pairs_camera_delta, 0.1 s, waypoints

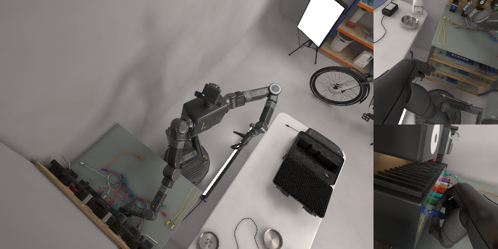R -443 613 1535, -70 46 55, -63 -75 -17, 0, tips 17 37 106, 18 59 109, 7 45 63, -10 43 56, -22 42 51. L 352 114 1668, -76 0 65, 21 -95 24, 96, tips 15 12 123, 21 -106 124, 4 -106 125, -13 -107 122, -28 -104 102. Base. Camera 1720, 13 -47 -87

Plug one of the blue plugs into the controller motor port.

R: position x=-1 y=+3 z=-4 rotation rx=-2.3 ry=-2.5 rz=-0.1 grip=-1 thumb thumb_x=+6 thumb_y=+29 thumb_z=-23 index index_x=+8 index_y=-30 index_z=-27 middle middle_x=+0 middle_y=+0 middle_z=+0 ring ring_x=+0 ring_y=+0 ring_z=+0 little little_x=+0 little_y=+0 little_z=+0 | L: position x=+0 y=+0 z=+0 rotation rx=-0.1 ry=+0.6 rz=-0.1 | base forward=+0 left=+0 turn_left=+0.0
